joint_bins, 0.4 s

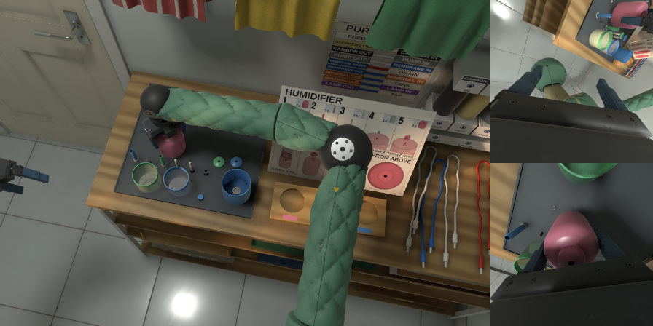R joints 117 18 -112 93 -65 77 -142, 778 61 94, 0 0 -100, 48 -88 0, 84. L joints 77 77 -51 114 -54 92 -136, 607 404 216, 0 -58 -82, 0 -82 58, 104. Torso joints 453. Base. Camera 147 -117 1330, 39 -3 -92, -8 -100 0

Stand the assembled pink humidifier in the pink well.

145 150 127 139 138 138 136 172 128 128 128 128 128 128 128 240 128 128 128 128
